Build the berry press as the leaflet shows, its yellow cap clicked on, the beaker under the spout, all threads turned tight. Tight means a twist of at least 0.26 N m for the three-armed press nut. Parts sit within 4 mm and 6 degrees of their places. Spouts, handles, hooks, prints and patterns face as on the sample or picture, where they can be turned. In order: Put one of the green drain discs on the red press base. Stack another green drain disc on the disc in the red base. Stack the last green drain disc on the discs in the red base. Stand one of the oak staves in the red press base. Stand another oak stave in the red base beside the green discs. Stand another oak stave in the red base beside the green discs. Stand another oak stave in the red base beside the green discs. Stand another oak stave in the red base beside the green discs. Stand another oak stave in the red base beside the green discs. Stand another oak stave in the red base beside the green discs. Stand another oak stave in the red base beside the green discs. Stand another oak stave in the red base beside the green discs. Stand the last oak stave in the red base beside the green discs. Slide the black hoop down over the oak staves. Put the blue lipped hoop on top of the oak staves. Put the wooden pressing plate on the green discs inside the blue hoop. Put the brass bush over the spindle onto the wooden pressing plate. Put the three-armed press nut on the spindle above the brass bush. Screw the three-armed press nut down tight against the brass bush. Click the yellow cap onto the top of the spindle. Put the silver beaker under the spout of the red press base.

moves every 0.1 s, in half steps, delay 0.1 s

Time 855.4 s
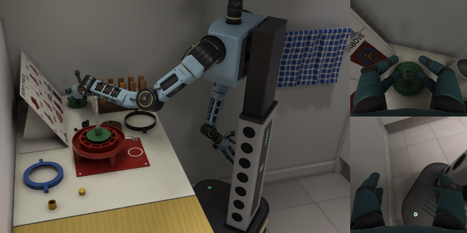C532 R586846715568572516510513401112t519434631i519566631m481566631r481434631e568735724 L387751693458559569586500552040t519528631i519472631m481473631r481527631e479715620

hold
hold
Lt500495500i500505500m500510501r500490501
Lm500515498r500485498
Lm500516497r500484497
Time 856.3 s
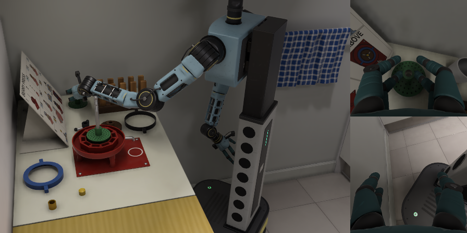C532 R586846715568572516510513401112t519434631i519566631m481566631r481434631e568735724 L387752693458559569586500552030t519523631i519477631m481482631r481518631e479716620

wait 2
L503480498
L507462488e496494476
L516440463500498500500e506494445
L529426436500496500500
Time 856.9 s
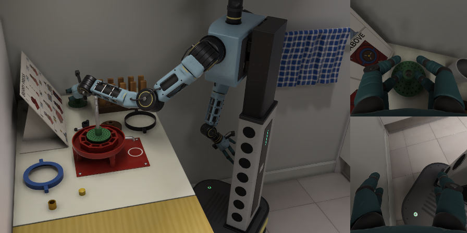C532 R586846715568572516509513401112t519434631i519566631m481566631r481434631e568735725 L387750692458559569586500552030t519523631i519477631m481482631r481518631e479715619

L540420412500494500500
L545416399500494500500
L549416394500494500500
L549416394500494500500
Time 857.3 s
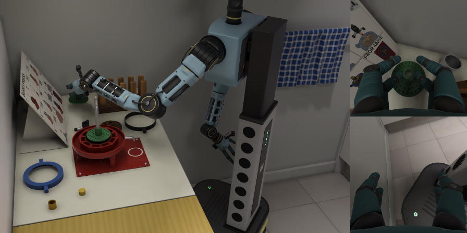C532 R586846715568572516510513401112t519434631i519566631m481566631r481434631e568735724 L392739681456559568584500555030t519523631i519477631m481482631r481518631e482715605

L549416394500494500500
L549416394500494500500
L548416392500494500500
L549416394500492500500
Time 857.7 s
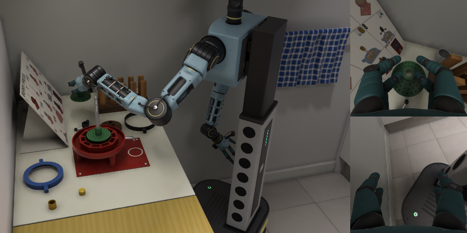C532 R586846715568572516510513401112t519434631i519566631m481566631r481434631e568735724 L399726664453559566582500558030t519523631i519477631m481482631r481518631e488711589

L548416392500492500500
L549416394500492500500
L548414392500494500500
L546414394500494500500
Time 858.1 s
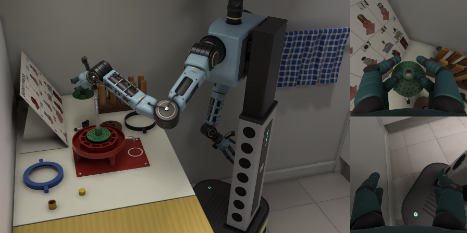C532 R586846715568572516509513401112t519434631i519566631m481566631r481434631e568735724 L405713646450558564579500561030t519523631i519477631m481482631r481518631e497705577

L547416391499494498500
L547416391499492498500
L547416391499492498500
L549416391500492500500
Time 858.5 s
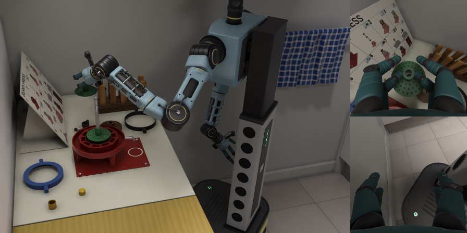C532 R586846715568572516509513401112t519434631i519566631m481566631r481434631e568735724 L412700630448558562577500564030t519523631i519477631m481482631r481518631e503705573

L549418391500492500500
L548418390500492500500
L548420390500492500500
L548426390500492500500
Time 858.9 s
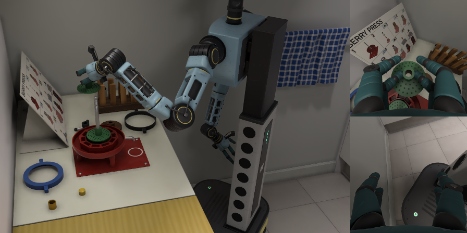C532 R586846715568572516509513401112t519434631i519566631m481566631r481434631e568735724 L418689615446558560574500567030t519523631i519477631m481482631r481518631e506705572

L548448390500492500500
L548474392499492498500
L538498414
L529512439499496498500
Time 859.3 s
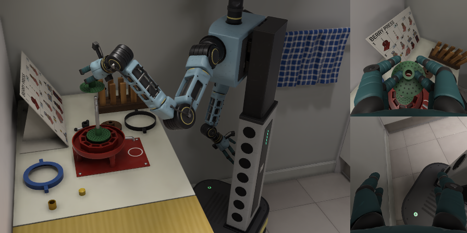C532 R586846715568572516509513401112t519434631i519566631m481566631r481434631e568735724 L426678595443558558571500570030t519523631i519477631m481482631r481518631e506704570

L516514467
hold
hold
hold
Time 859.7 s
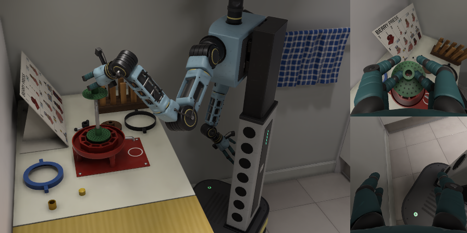C532 R586846715568572516509513401112t519434631i519566631m481566631r481434631e568735724 L429680587442559557570500572030t519523631i519477631m481482631r481518631e508706571

hold
L504506499
L504514499500498500500
L504522499
L504530499
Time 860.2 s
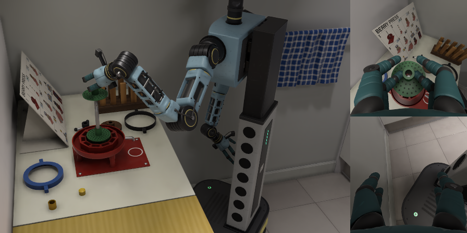C532 R586846715568572516510513401112t519434631i519566631m481566631r481434631e568735724 L429681587442559556570500572030t519523631i519477631m481482631r481518631e509706571

L504544502
L504562502
L504584502
L503600501
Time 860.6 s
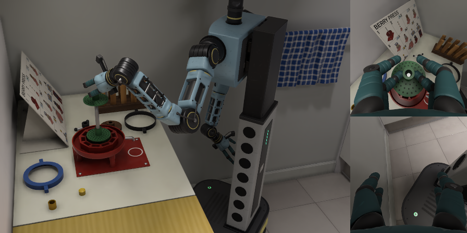C532 R586846715568572516509513401112t519434631i519566631m481566631r481434631e568735724 L429688587442559556569500572030t519523631i519477631m481482631r481518631e511710573

L503608501
L503608501e547542531
L504596502
L504580502
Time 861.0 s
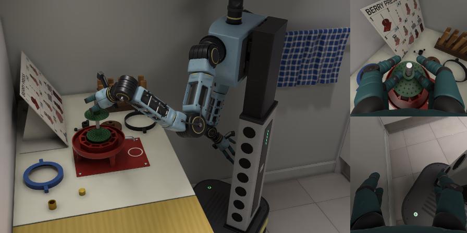C532 R586846715568572516509513401112t519434631i519566631m481566631r481434631e568735724 L429704587442559556569500572030t519523631i519477631m481482631r481518631e518718578

L503556501
L503540501
hold
L503510501
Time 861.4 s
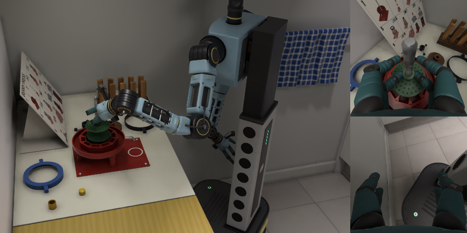C532 R586846715568572516510513401112t519434631i519566631m481566631r481434631e568735724 L429714587442559556569500572030t519523631i519477631m481482631r481518631e522721581

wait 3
Lm500509497r500491497
Lm500501500r500501500
Lt500502500i500498500m500498500r500502500
Lt500505500i500495500m500496500r500504500
Lt500503500i500497500
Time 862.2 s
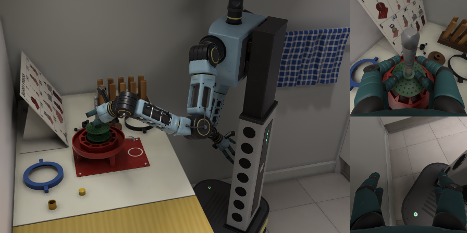C532 R586846715568572516510513401112t519434631i519566631m481566631r481434631e568735724 L429716587442559556569500572030t519523631i519477631m481481631r481520632e523722581

hold
Lm500496500r500504500
Lt500499500
L508494497
L517488489
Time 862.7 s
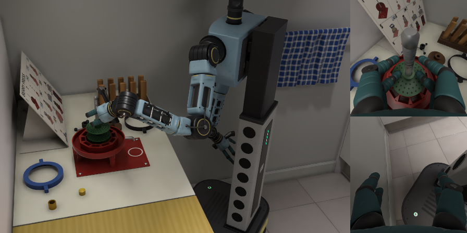C532 R586846715568572516510513401112t519434631i519566631m481566631r481434631e568735724 L429716587442559556569500572036t519526631i519474631m481476631r481525632e523722581

L529478475
L543470463
L547466458
L541470465
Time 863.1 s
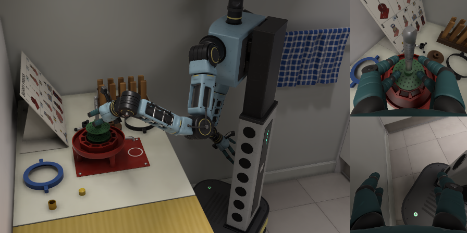C532 R586846715568572516510513401112t519434631i519566631m481566631r481434631e568735724 L432714584442559556569500572036t519526631i519474631m481475631r481526632e524721580

L529480475
hold
hold
hold
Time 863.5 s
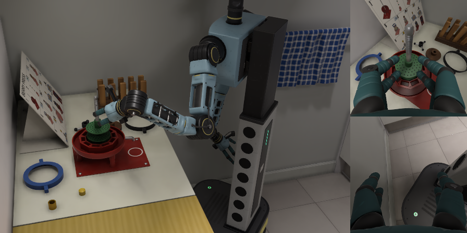C532 R587846715568572516509513401112t519434631i519566631m481566631r481434631e568735724 L438710579442559556569500572036t519526631i519474631m481475631r481526632e525720579

hold
L503496501
R501494502e498494501 L501492502
R501484502e498486501 L501482502e502484499
R501472502e500472500 L501470502e503472501
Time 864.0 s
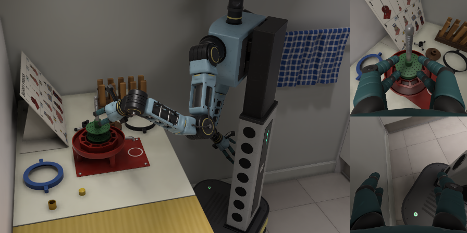C532 R586846715568572516510513401112t519434631i519566631m481566631r481434631e568735724 L438710579442559556569500572036t519526631i519474631m481475631r481526632e525720579

R500458500e499458503 L504456502e503458501
R502444499e496450519 L504444502e500448500
R503432501e490442543 L503432501e496442498
R501430502e491440540 L501430502e496440498
